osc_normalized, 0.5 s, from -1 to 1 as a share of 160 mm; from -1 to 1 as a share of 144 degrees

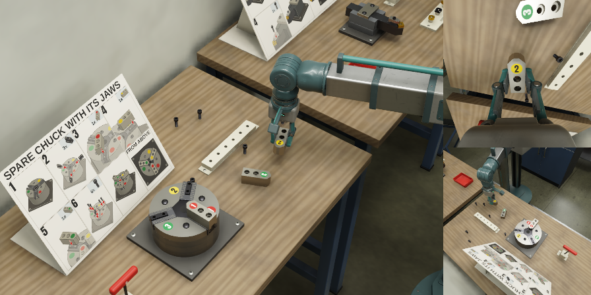R 251 -619 80, 0 0 -100, 34 -94 0, 29. Base. Camera 1376 56 1390, -55 -43 -72, -61 79 -1

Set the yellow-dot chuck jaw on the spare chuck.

[0.780, -0.177, 0.196, -0.002, 0.000, 0.029, 0.99, 0.000, 0.000, 0.000]
